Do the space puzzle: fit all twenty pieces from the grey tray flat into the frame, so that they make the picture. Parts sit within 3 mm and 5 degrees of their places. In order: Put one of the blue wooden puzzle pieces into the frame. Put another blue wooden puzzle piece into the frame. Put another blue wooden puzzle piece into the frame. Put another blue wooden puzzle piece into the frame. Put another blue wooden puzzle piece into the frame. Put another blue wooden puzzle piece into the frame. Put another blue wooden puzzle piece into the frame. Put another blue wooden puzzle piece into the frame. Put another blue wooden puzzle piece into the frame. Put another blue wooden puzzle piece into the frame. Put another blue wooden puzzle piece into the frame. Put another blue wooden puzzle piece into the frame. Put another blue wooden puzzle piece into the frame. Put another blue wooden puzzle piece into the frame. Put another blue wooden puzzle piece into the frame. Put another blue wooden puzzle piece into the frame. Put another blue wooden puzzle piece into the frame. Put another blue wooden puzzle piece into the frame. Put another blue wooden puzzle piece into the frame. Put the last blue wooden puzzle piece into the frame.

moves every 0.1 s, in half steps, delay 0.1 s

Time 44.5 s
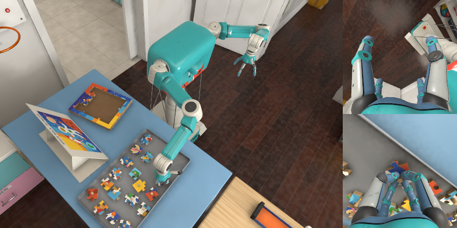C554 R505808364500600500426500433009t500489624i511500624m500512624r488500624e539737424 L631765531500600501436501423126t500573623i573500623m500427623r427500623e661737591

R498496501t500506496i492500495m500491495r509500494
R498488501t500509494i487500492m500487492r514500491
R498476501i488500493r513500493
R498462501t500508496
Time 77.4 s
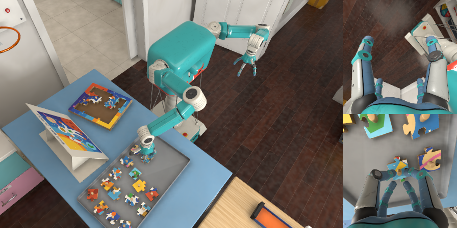C554 R483803397500600500515500599026t500481623i520500623m500520623r480500623e540719429 L631765531500600501436501423126t500573623i573500623m500427623r427500623e661737591

R498520501i495500500m500495500r505500500
R498514501t500504500i495500500r505500500
Rt500505500i494500500m500495500r505500500
Ri494500500m500495500r505500500
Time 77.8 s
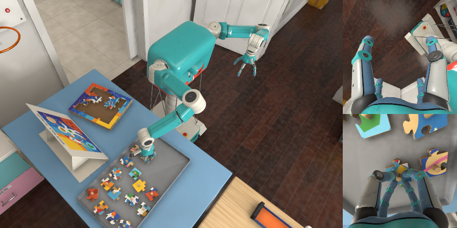C554 R483808397500600500515500599019t500484623i516500623m500516623r484500623e539722428 L631765531500600501436501423126t500573623i573500623m500427623r427500623e661737591

Rt500504500i494500500m500495500r505500500
Rt500505500i494500500m500495500r506500500
Rt500505500i494500500m500495500r506500500
Rt500501499i496500498m500497498r503500498
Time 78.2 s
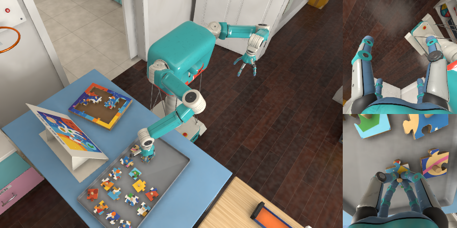C554 R483809397500600500515500599010t500488623i511500624m500512624r488500624e539722428 L631765531500600501436501423126t500573623i573500623m500427623r427500623e661737591

Rt500504497i491500495m500492496r508500495
R500490500t500507494i486500491m500488492r513500491
R500478500t500508495i487500492
R498462501t500507496r512500493e499472508
